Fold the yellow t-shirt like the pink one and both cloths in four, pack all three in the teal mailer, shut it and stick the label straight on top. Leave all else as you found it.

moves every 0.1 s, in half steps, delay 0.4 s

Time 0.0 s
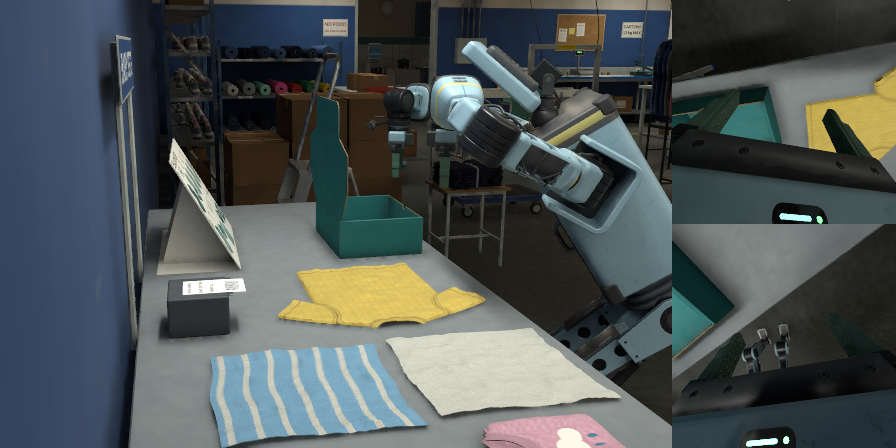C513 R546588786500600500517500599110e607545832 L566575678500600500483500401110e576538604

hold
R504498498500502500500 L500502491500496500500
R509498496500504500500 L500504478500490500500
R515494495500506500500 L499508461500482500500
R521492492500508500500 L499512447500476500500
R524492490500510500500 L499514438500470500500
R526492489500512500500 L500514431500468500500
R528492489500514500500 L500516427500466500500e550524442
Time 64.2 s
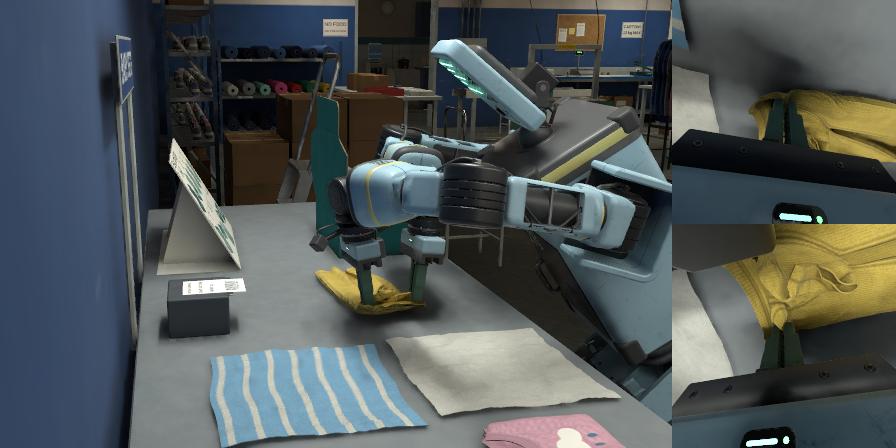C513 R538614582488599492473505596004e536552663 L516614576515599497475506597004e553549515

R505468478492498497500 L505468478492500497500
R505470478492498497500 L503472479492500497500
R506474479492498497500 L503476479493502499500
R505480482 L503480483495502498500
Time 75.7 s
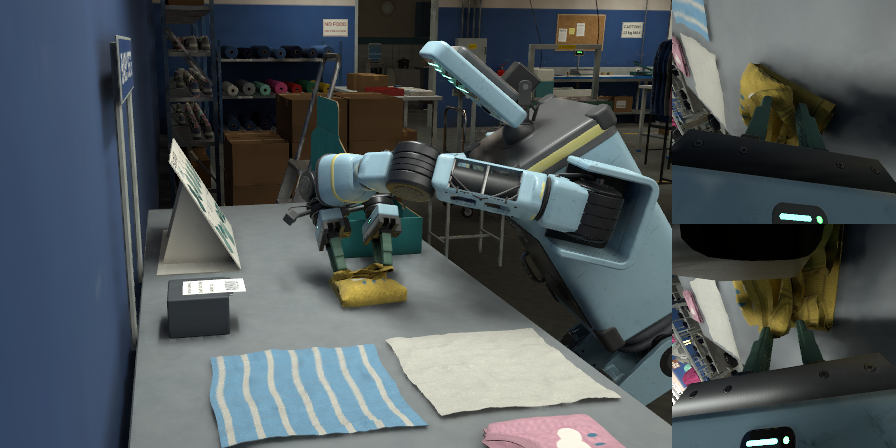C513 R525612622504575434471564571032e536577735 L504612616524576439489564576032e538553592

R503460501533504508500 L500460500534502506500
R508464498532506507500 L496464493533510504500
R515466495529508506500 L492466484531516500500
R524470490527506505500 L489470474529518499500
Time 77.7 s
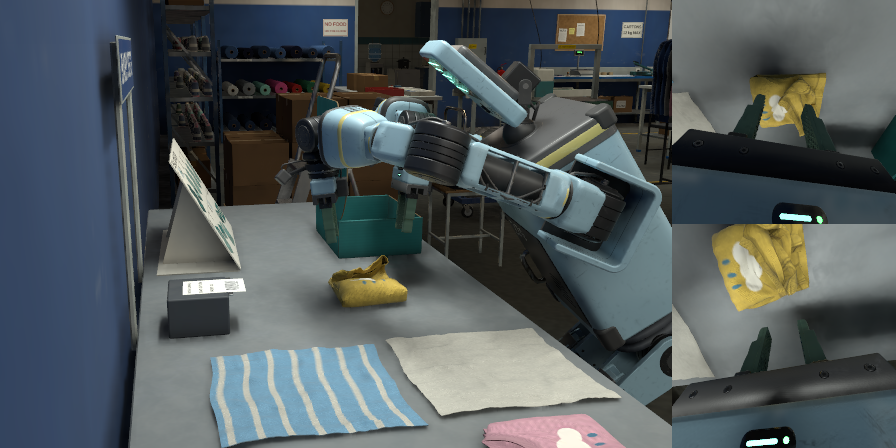C513 R536591624488599491480507598036e533540706 L500591607514599497510502599055e544539552

R524496544503526496500 L525512483507532505500
R522496540503526496500 L523510484508532503500
R519496535502526495500 L522512485508532503500e516508465
R518496531502526495500 L521512488507532505500e515508468
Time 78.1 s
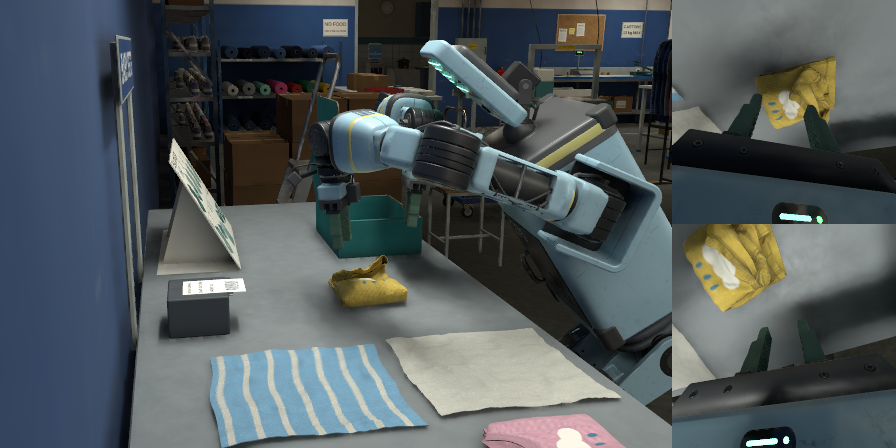C513 R541590633489599493498507600036e535537713 L505593603510599499530498595056e547540543

R517496530502526495500 L520510490507532505500e515510471
R515496526502526495500 L519510493509532505500e515512471
R514496524503526496500 L517512494509532505500
R513494522501526497500 L514512497507532505500
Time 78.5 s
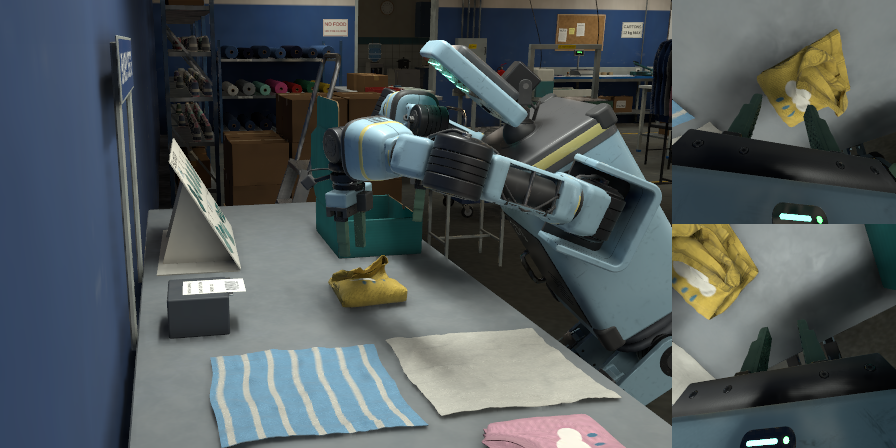C513 R545589642492600496518505598036e538535720 L510595600507600503552494585056e550542535

R512496521500526496500 L514514497503532505500
R512496521500526496500 L513512500503532505500
R511496519501526497500 L513512498504532507500
R510496515501526497500 L513514498504532507500
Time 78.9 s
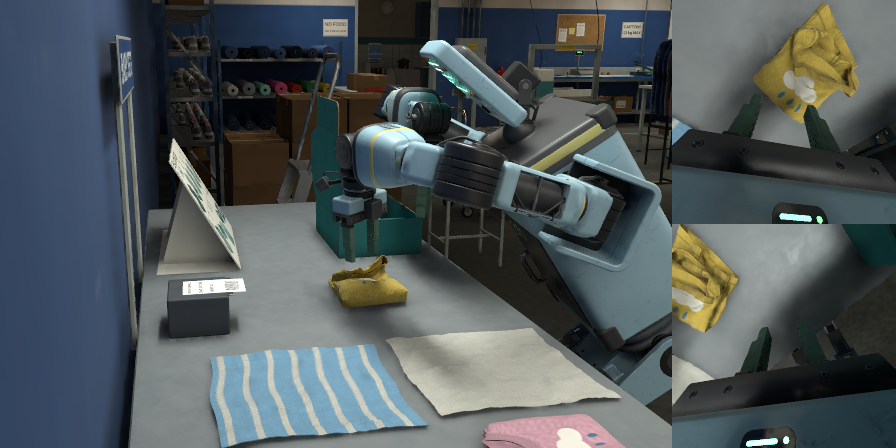C513 R549588647494600499537503593036e540533724 L514598598503600508571492569056e553544529

R509496513500526496500 L511514499504532507500
R508496512500524496500 L509512500504528507500
R506496508500522496500 L508510503503526505500
R504496505499518498500e510488506 L507508501502522504500
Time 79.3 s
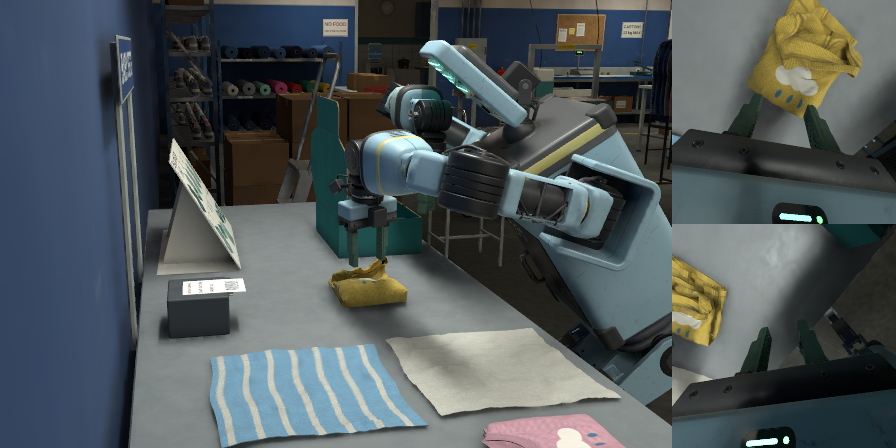C513 R552587652497600500555502584036e542532728 L517600597501600510587495550056e554547525

R504498503499512498500 L504506500502516504500
R503500501500506500500
L500502500
hold
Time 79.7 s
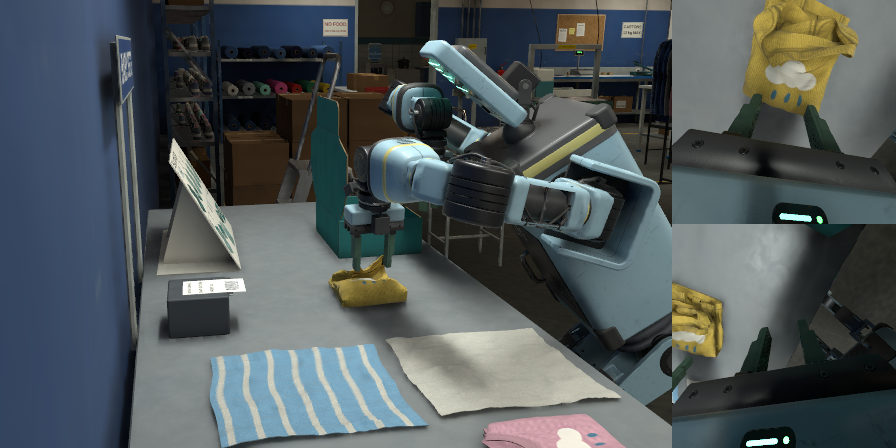C513 R553586654500600500569500572036e544531731 L519603598498599512596499529056e556550523

hold
L501506502
L499510503
L500516504502502499500e497502504
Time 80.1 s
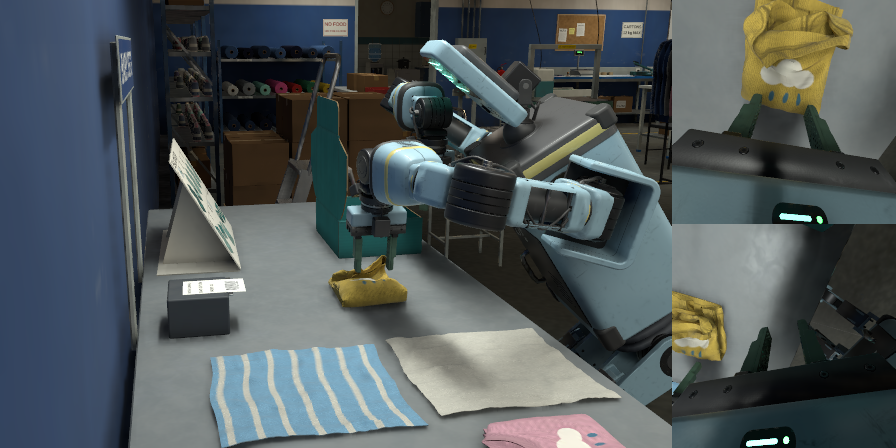C513 R554586655500600500573500568036e545529732 L520604597497599513597500523056e556551522

L499518507
L498520510
L497522512
L496520515
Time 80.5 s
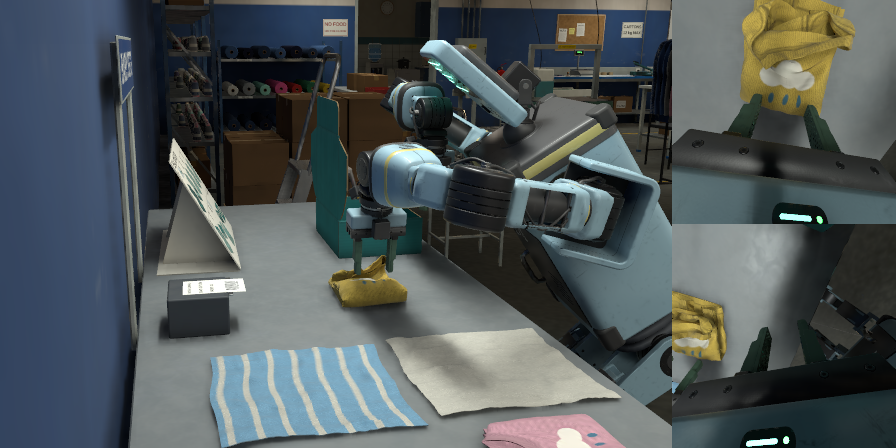C513 R554586655500600500573500568036e545529732 L520606598497599513597500522056e556551522

L496512520
L495506522
L494504525
L494502528
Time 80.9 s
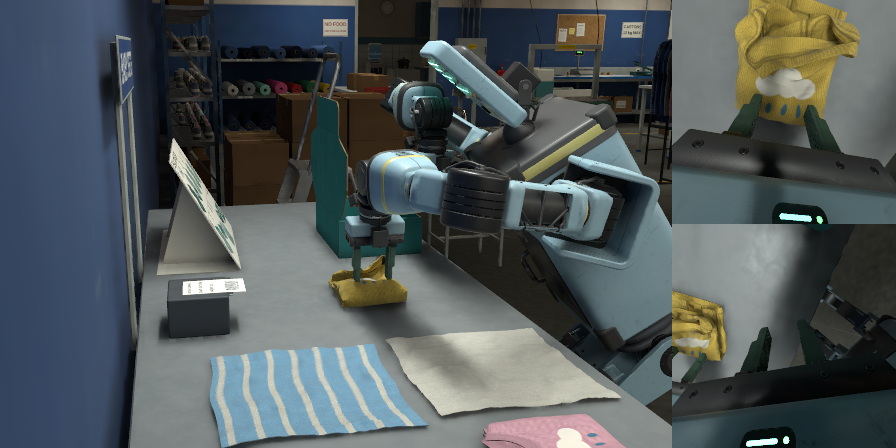C513 R554586655500600500573500568036e545530732 L519610600498599514598499522056e554553523

L494502525
L494500525
L494500525
L495500527
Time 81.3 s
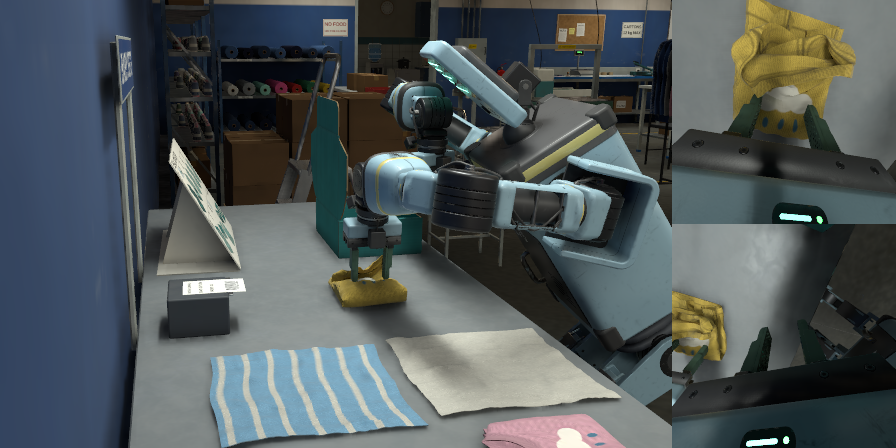C513 R554586655500600500573500568036e545530731 L518612605498599514598499522056e551553527

L493500526
L493498526e489490523
L494500525
L494498525
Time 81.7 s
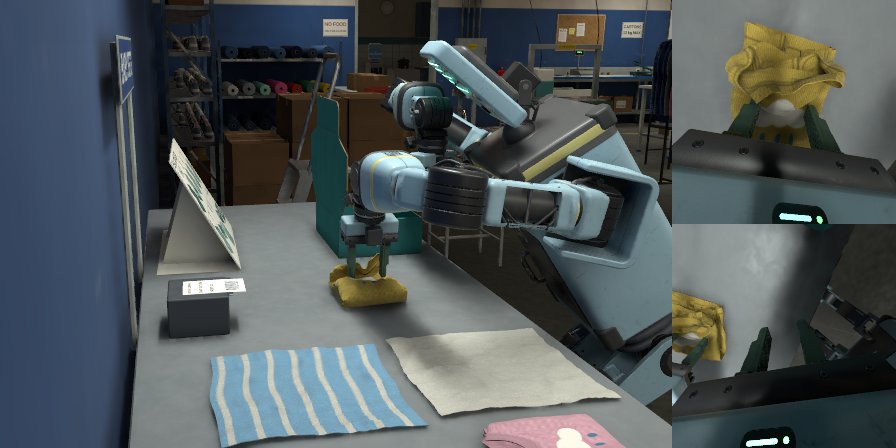C513 R554586655500600500573500568036e545530731 L517612611498599514598499522056e548554532

L495500527
L494500525
L494502525
L494504525
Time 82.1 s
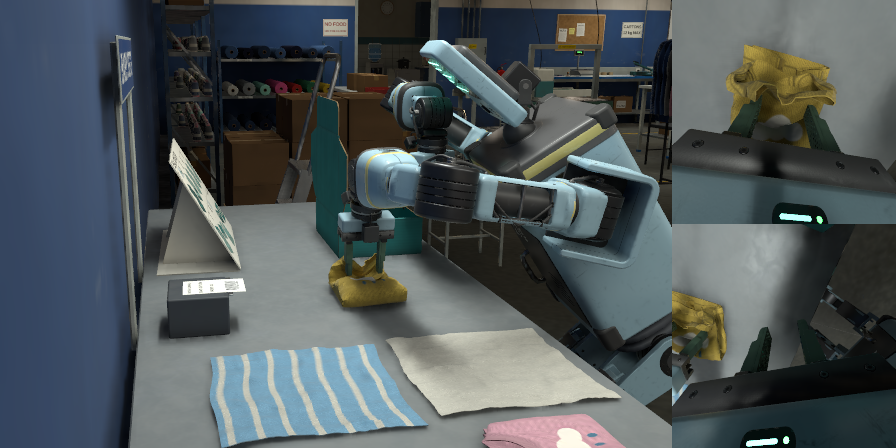C513 R554586655500600500573500568036e545529731 L516612617498599514598499522056e546552537

L494506525
L495510522
L495512522
L496514520
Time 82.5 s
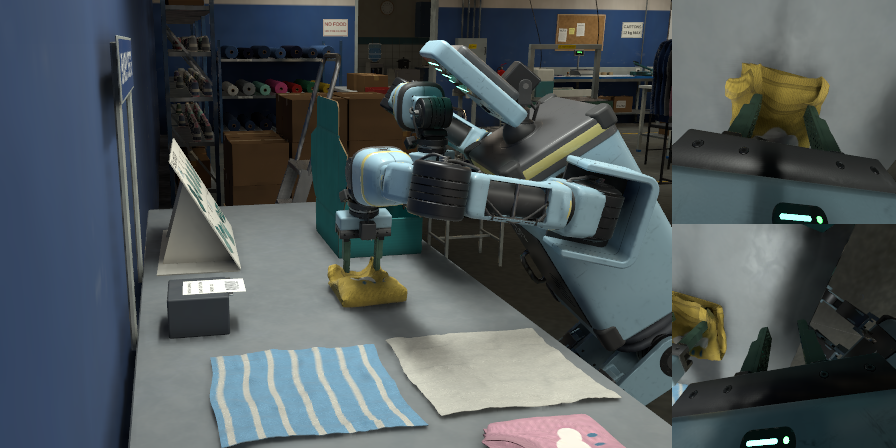C513 R554586655500600500573500568036e545529731 L514612622498599514598499522056e543552542

L497512517
L495510513
L498508510
L500506504
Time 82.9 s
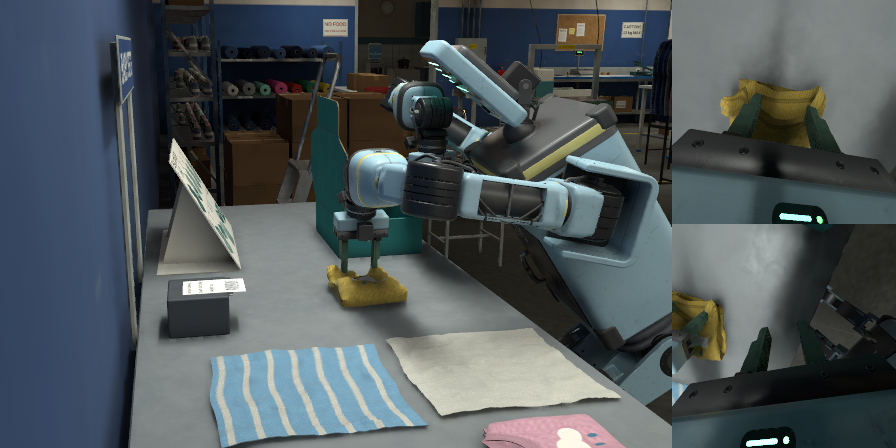C513 R554586655500600500573500568036e545529731 L513614627498599514598499522056e541554547

hold
hold
hold
hold
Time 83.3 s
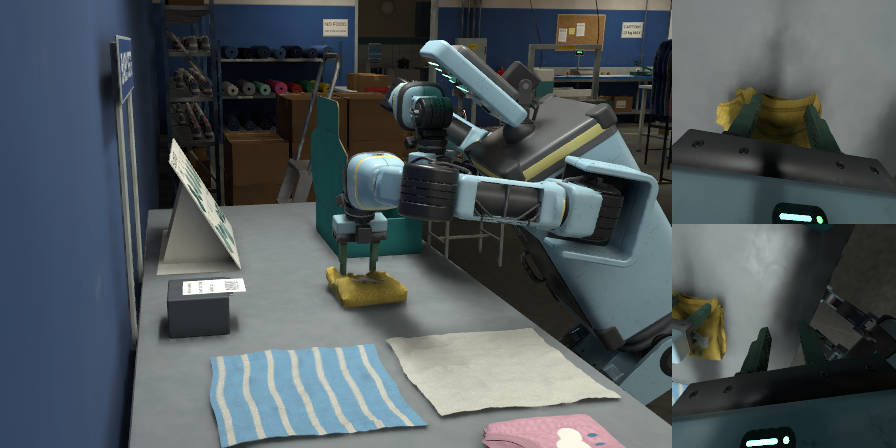C513 R554586655500600500573500568036e545529731 L513616630498599514598499522056e540555550

L500502500
L500504500
L500506500
hold
L501504502
L499504503
L498506501
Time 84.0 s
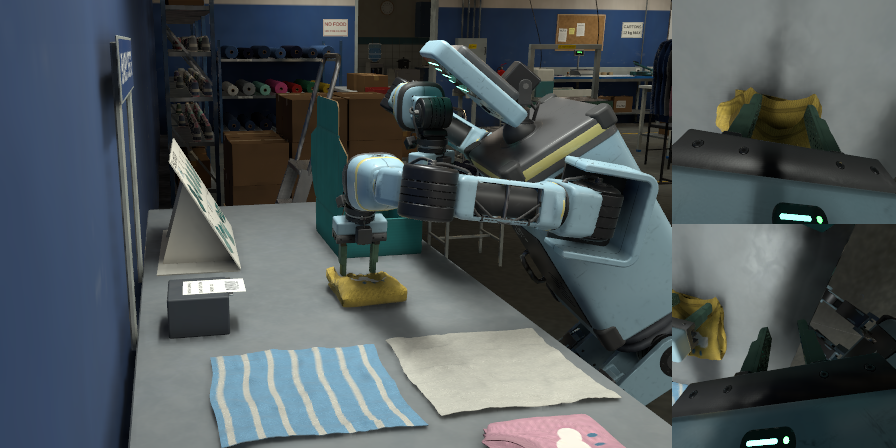C513 R554586655500600500573500568036e545529732 L513617630498599514598499522056e540555550

hold
L500504500
L500504500
L500504500
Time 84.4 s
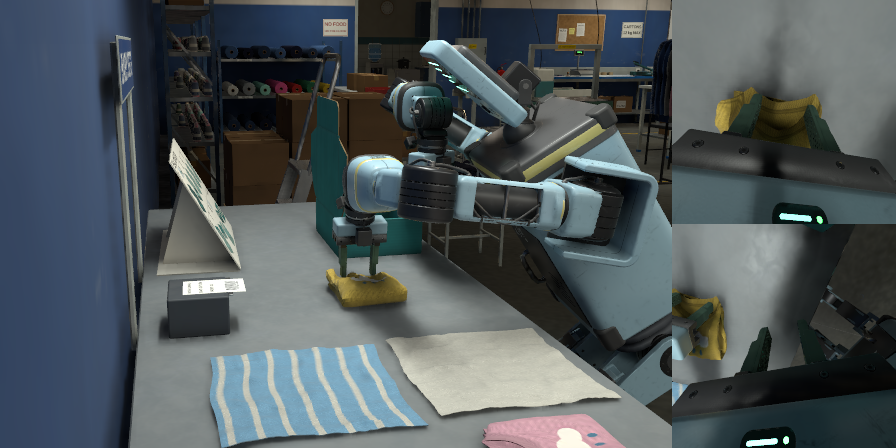C513 R554586655500600500573500568036e545529732 L513617630498599514598499522056e540556550

L500504500
hold
hold
hold
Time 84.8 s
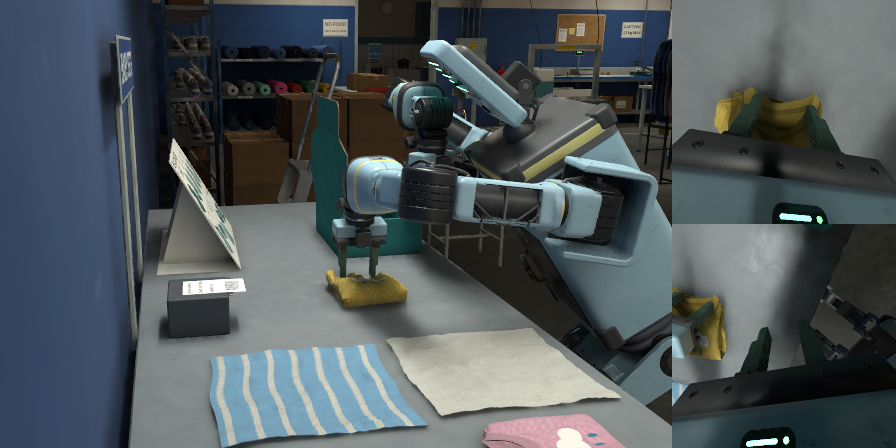C513 R554586655500600500573500568036e545529732 L513618630498599514598499522056e539556550

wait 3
L500490500
L500480500
L500470500
L500462500498500501500
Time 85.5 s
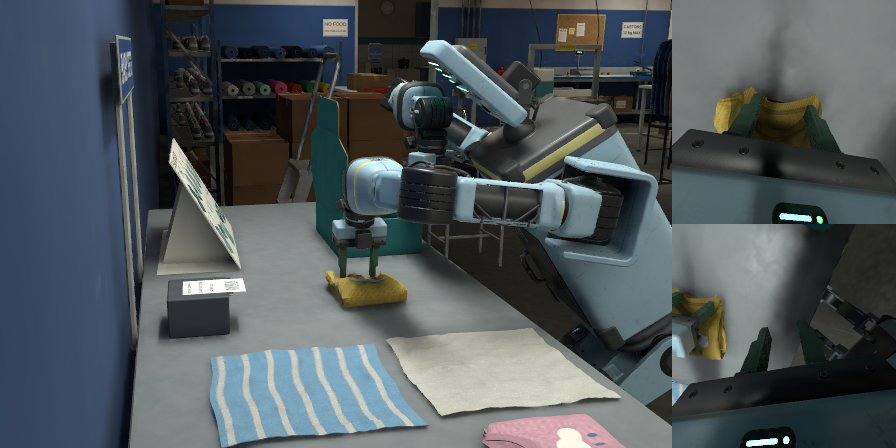C513 R554586655500600500573500568036e545529732 L513619630498599514598499522056e539557550

L502458490496500502500
L503458479496500500500
L505466464495500498500
L507476454493500499500
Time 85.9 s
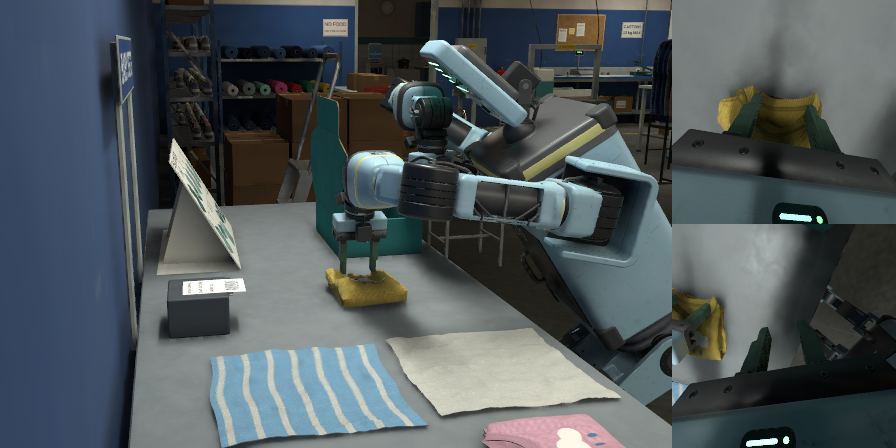C513 R554586655500600500573500568036e545529732 L513614630498599514598499522056e540555550

L508482449493500499500
L509484451495500498500
L511484450495500498500
L511484450493500499500e521484465
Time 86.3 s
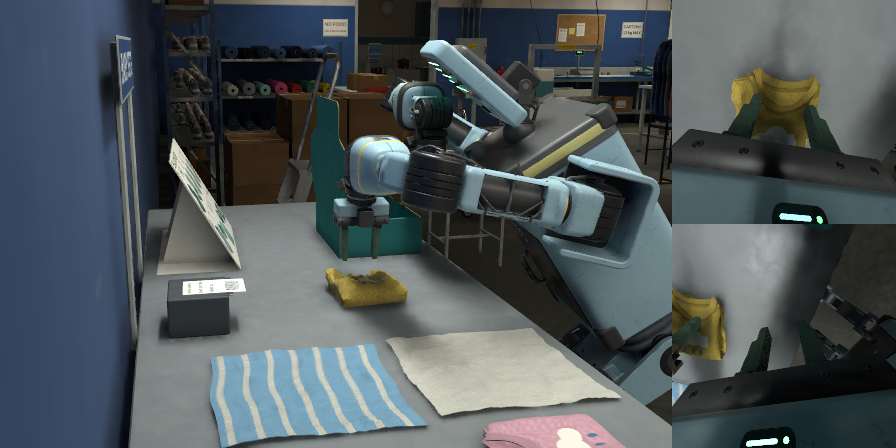C513 R554586655500600500573500568036e545529732 L514606624497599510598500522056e542550548

L510484448493500499500e522484467
L511484450495500498500e522488467
L511488454495500498500
L508488458495500498500
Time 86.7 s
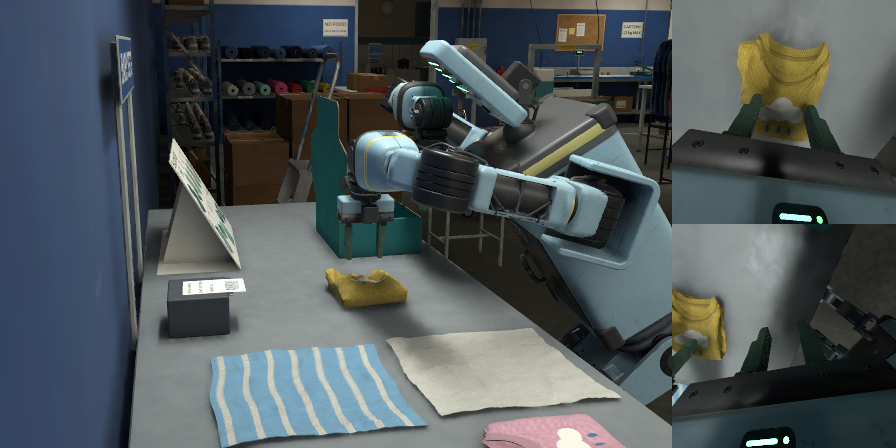C513 R554586655500600500573500568036e545529732 L516602613498600506598501522056e545548540

L506492466
L506494475497500499500
hold
L501500497
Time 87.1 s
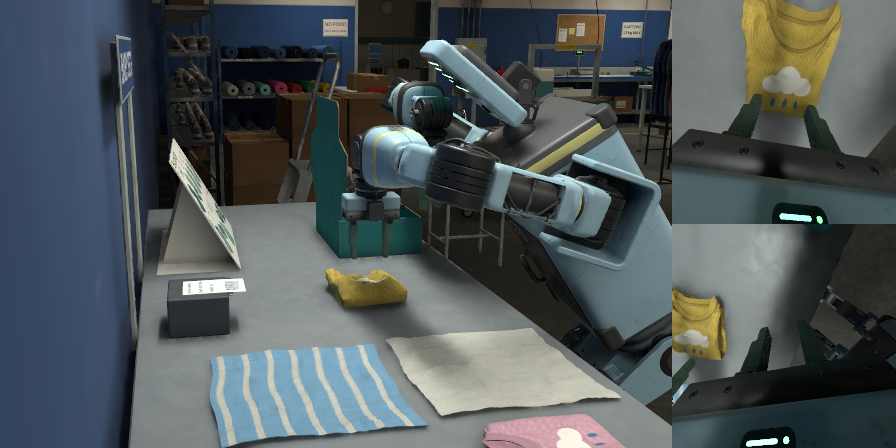C513 R554586655500600500573501568036e545529732 L518599603499600502598501522056e550545533

hold
hold
B500501500
B499503501
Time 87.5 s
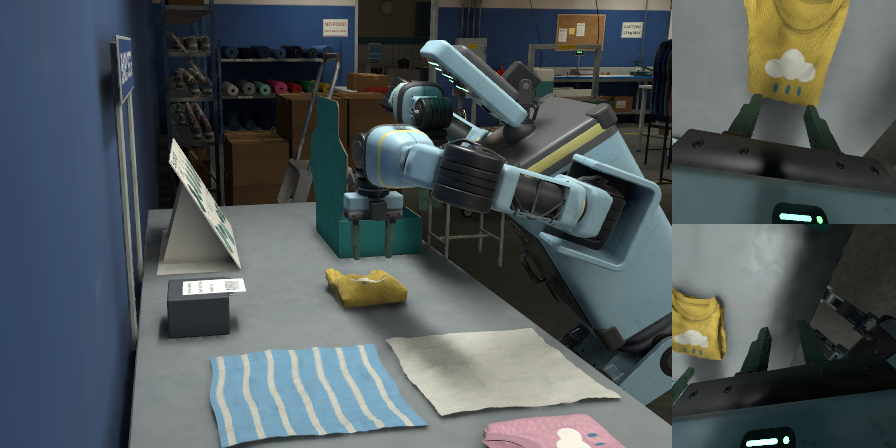C513 R554586655500600500573500568036e545529732 L519598598499600500598501522056e552545529

B498506502
B497510503
B497514503
B496517504
B495520505
B494522506
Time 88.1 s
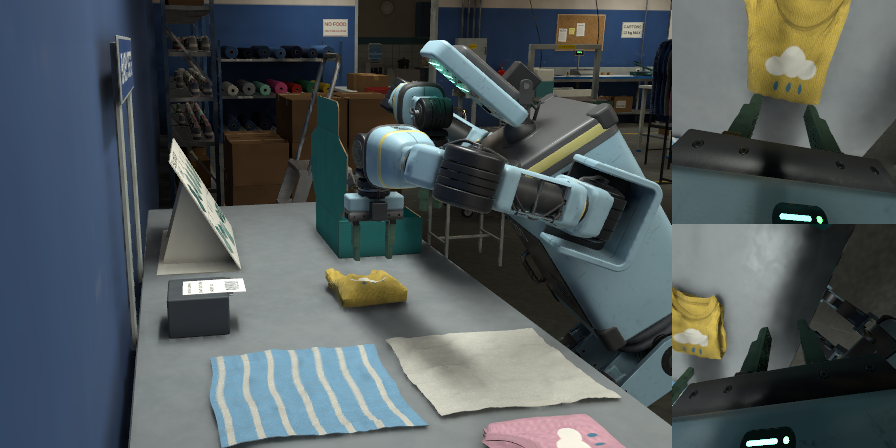C513 R554586653500600500573500568036e545529730 L520598597499600500598501522056e553545528

B493525507
B492528508
B492530508
B491532508
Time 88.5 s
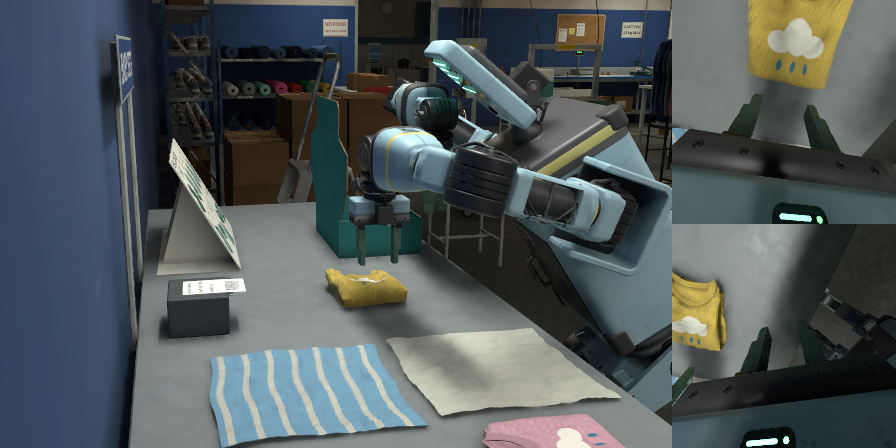C513 R556586645500600500572500569036e546529722 L522598589500600500597500523056e557545520

B491534509
B490536510
B490537510
B490538510
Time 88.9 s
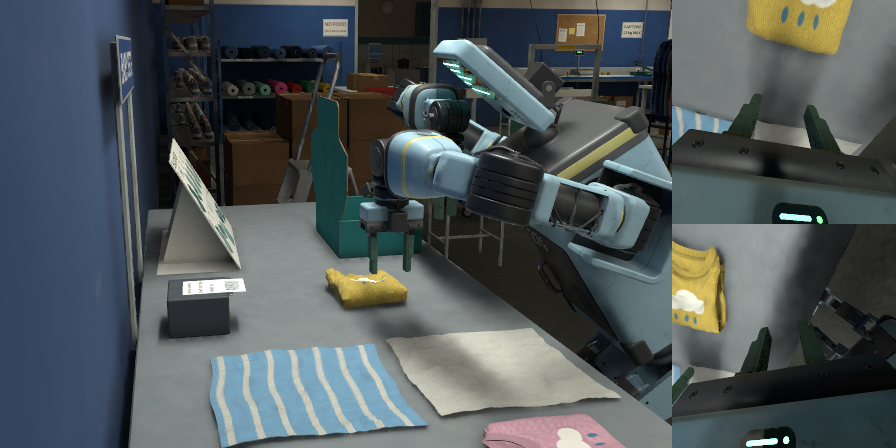C513 R560586632500600500571500571036e548529708 L528598574499600500597501525056e563545506

B490538510
B489539510
B489539510
B489538510
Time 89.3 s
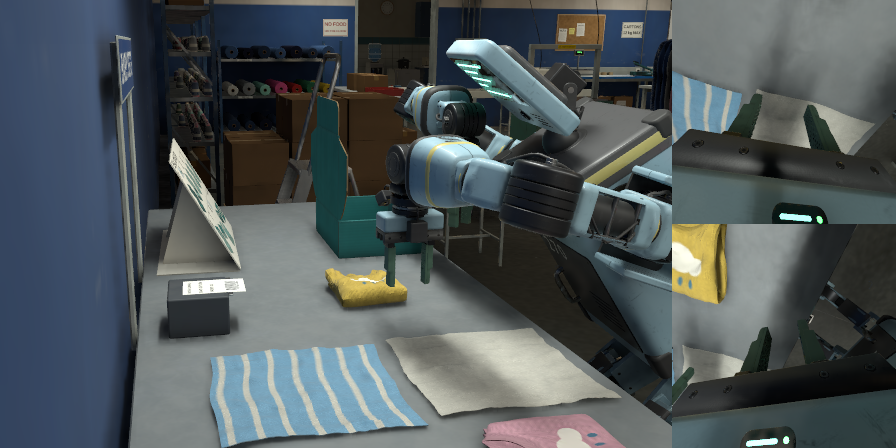C513 R565586614500600500569500573036e551529691 L535598556499600500596501528056e572545489

B490538510
B490537510
B490536510
B490534510
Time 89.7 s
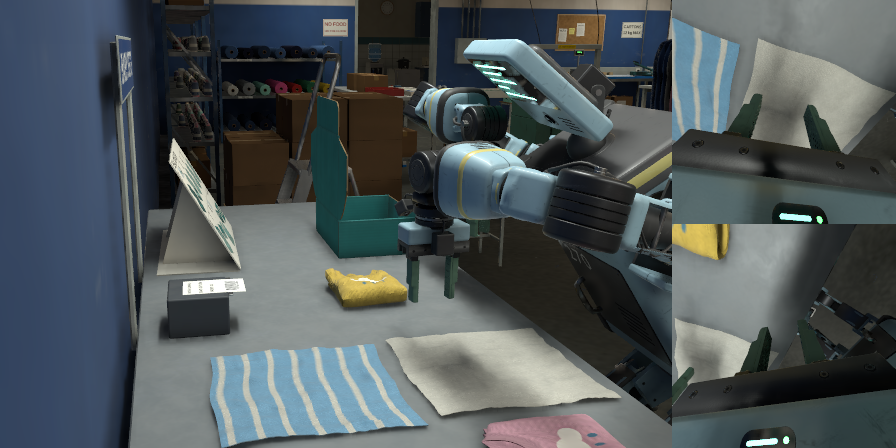C513 R572586596500600500566500575036e555529671 L543598536499600500595501531056e583545471

B491533509
B492531508
B493529507
B493526507
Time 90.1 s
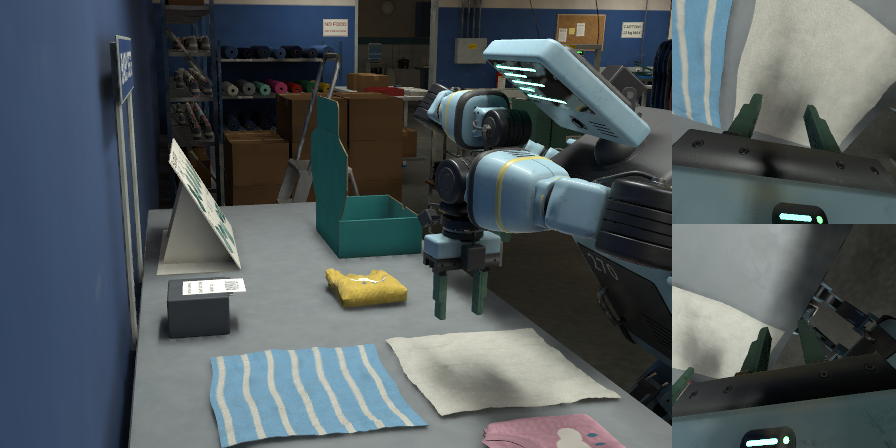C513 R579586578500600500564500577036e560529653 L551598517499600500594500534056e593545453

B493523506
B494521506
B495518505
B496515504
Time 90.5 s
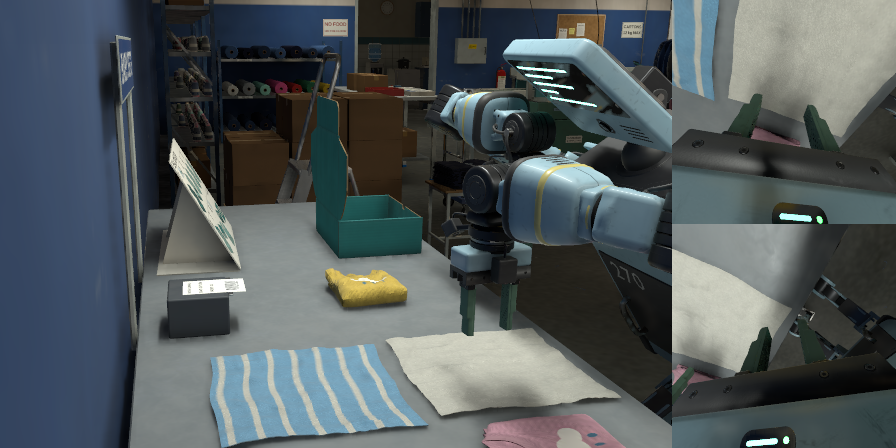C513 R585586563500600500562500578036e564529637 L559598502499600500593501536056e602545439

B497511503
B498508502
hold
hold
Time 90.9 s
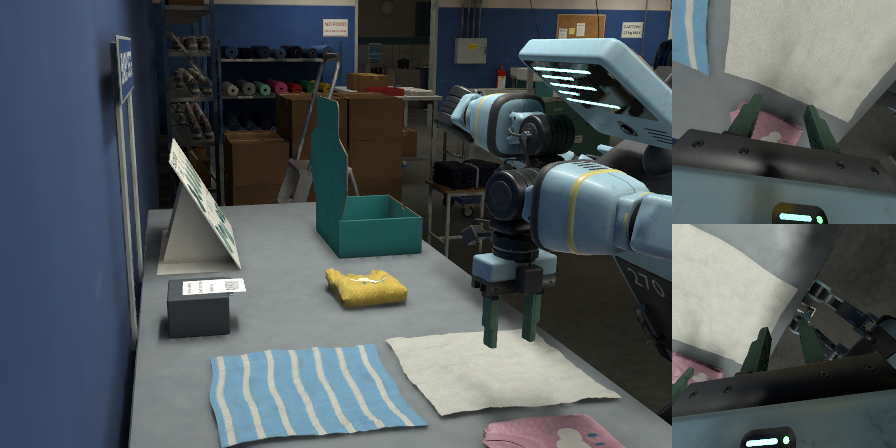C513 R589586553500600500561500580036e567529627 L565598491499600500592501538056e609545429

hold
hold
hold
R489502501500494500500 L504500500500500500480
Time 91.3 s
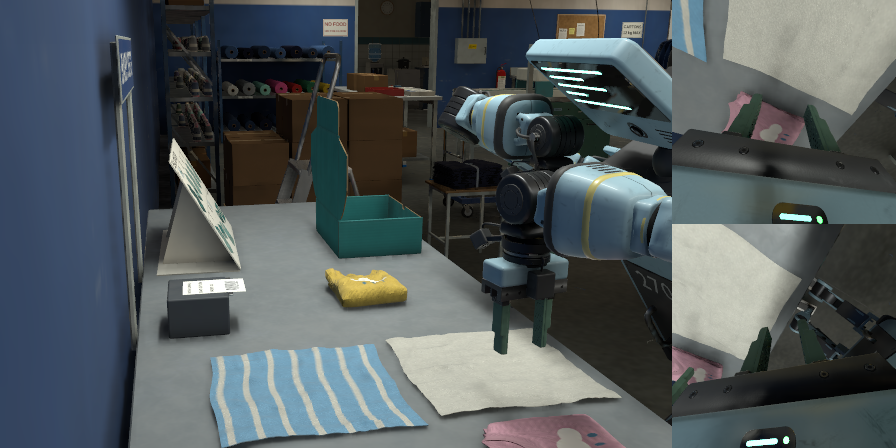C513 R591586549500600500560500580036e568529623 L567598487499600500592501539056e612545425

R475506503500486500500 L508502503500502500500
R462510505500478500500 L511502504500504500500
R456512506500472500500 L513504505
R453514508500468500500 L518504505500504500500
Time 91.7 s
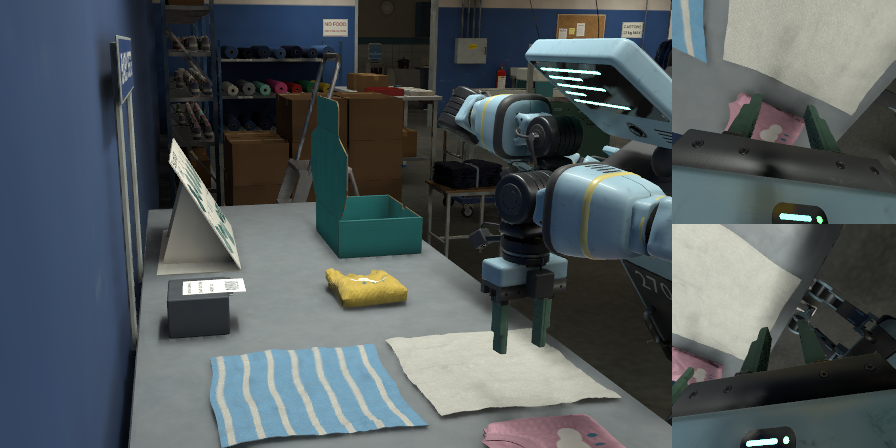C513 R591586549500600500560500580036e568529623 L567598488499600500592501539056e611545425

R453514508500464500500 L518504505500504500500
R462514505500464500500 L518504505500504500500
R470514503500464500500 L521506506500504500500
R479512503501464502500 L521506506502506499500
